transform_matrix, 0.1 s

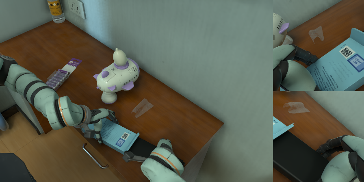R 502 -78 16, -9 24 -97, 92 39 1, 60, tips 13 4 104, 20 77 105, 6 76 105. L 439 85 17, 10 -24 -97, -93 -37 0, 69, tips 13 2 105, 18 -81 107, 4 -79 105. Base. Camera 253 -322 678, 41 55 -73, 80 -60 -1
right matrix: -0.374 0.923 -0.092 0.502 0.891 0.385 0.240 -0.078 0.257 0.008 -0.966 0.016; gripper: 0.060; thumb: 0.013 0.004 0.104; index: 0.020 0.077 0.105; middle: 0.006 0.076 0.105
left matrix: 0.352 -0.931 0.099 0.439 -0.899 -0.365 -0.240 0.085 0.260 -0.005 -0.966 0.017; gripper: 0.069; thumb: 0.013 0.002 0.105; index: 0.018 -0.081 0.107; middle: 0.004 -0.079 0.105
base: 0.000 0.000 0.000

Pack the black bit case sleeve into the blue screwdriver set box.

right matrix: -0.374 0.923 -0.086 0.500 0.893 0.384 0.236 -0.075 0.251 0.011 -0.968 0.016; gripper: 0.045; thumb: 0.014 0.018 0.104; index: 0.020 0.072 0.106; middle: 0.005 0.068 0.104
left matrix: 0.352 -0.931 0.097 0.439 -0.899 -0.365 -0.241 0.085 0.260 -0.003 -0.966 0.017; gripper: 0.054; thumb: 0.012 -0.009 0.106; index: 0.018 -0.077 0.108; middle: 0.003 -0.071 0.105
